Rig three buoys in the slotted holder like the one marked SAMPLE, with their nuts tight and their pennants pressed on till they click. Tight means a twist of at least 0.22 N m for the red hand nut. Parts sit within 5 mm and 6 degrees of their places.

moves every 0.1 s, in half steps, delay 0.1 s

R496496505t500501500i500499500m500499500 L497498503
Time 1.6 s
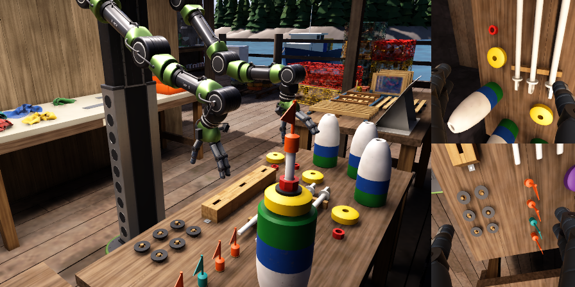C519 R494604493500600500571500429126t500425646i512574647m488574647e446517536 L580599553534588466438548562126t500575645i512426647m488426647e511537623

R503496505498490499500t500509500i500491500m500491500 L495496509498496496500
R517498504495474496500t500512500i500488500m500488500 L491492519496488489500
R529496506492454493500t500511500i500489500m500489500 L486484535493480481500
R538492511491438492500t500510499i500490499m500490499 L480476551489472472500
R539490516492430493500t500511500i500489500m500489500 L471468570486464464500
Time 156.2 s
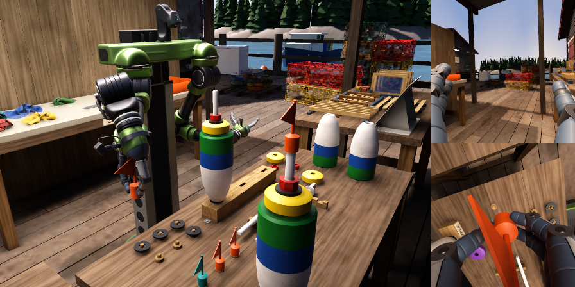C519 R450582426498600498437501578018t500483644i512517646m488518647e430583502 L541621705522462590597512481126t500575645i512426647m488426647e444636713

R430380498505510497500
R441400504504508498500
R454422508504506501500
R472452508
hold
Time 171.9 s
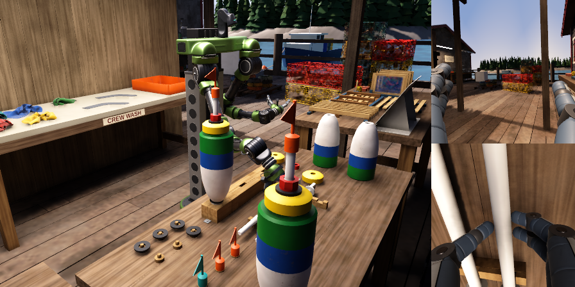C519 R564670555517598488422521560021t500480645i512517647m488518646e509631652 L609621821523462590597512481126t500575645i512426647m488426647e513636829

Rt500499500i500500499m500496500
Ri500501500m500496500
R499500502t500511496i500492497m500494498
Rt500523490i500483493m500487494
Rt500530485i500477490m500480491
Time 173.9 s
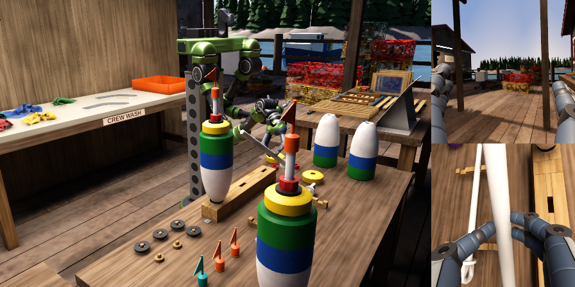C519 R559622584472572436416514552015t500483644i512515646m488515646e516643676 L609621821523462590597512481126t500575645i512426647m488426647e513636829

R477404618443514548500
R477434612447512552500t500525488i500476489
R477466597456510551500
R480492575464508545500
R487502549475506532500
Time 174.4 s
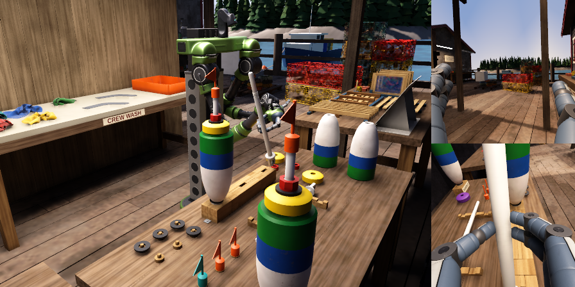C519 R554608607448528419417504555015t500483644i512515646m488515646e511649694 L610622821523462590597512481126t500575645i512426647m488426647e513636829

R493504526487504518500
hold
hold
hold
R499498502498496499500
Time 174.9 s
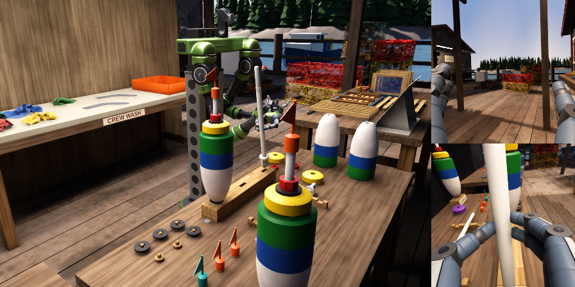C519 R553608610444519419418501557015t500483644i512515646m488515646e509650697 L610622821523462590597512481126t500575645i512426647m488426647e513636829

R497500503496486499500
R498502506493482499500
R496506507492482501500
R498506506493486499500
R499508504
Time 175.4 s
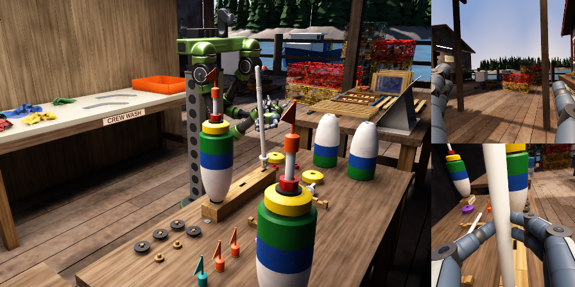C519 R553609611454515413412503547015t500483644i512515646m488515646e502652700 L609622821523462590597512481126t500575645i512426647m488426647e513636829

R499508502497496500500t500524489i500476488m500478490
R499510502
R499512502
R499512502
R499512502
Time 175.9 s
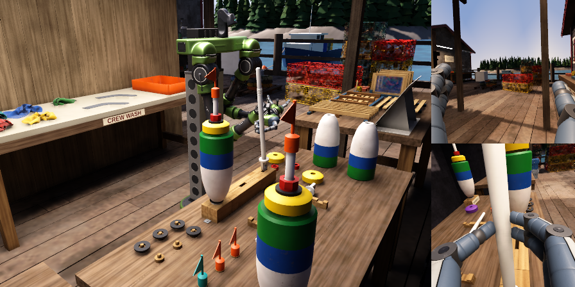C519 R553612611456514412411504545015t500483644i512515646m488515646e499652701 L609622821523462590597512481126t500575645i512426647m488426647e513636829

R499512502
R497510500
R498506499
R497504497
R495502496
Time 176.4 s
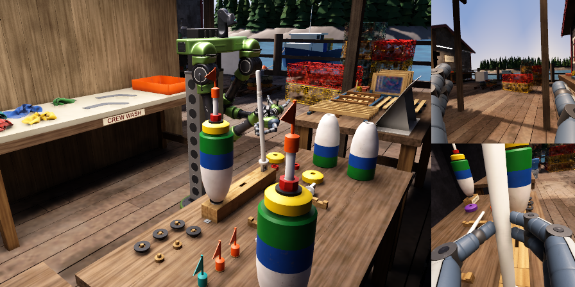C519 R553614611455514412411504545015t500483644i512515646m488515646e498653702 L609622821523462590597512481126t500575645i512426647m488426647e513636829

R494500495
R494498495
R494502498
R496506499
R497510500
